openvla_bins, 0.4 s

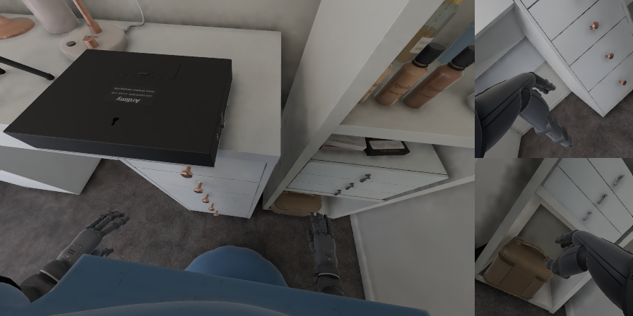R 298 296 643, 11 -4 99, 18 -98 -6, 55, tips 24 47 121, 30 117 119, 6 121 122, -19 121 116. L -415 261 551, 13 13 98, -31 95 -9, 96, tips 17 13 122, 29 -102 125, 6 -107 125, -18 -107 121. Camera 992, 0 -48 -88

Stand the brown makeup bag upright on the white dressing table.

129 105 164 125 123 122 146 128 128 128 128 128 128 128 128 128 128 128 128 128 128 128 128 128 128 255 128 128 128 128 128 128 128 128 128 128 128 128
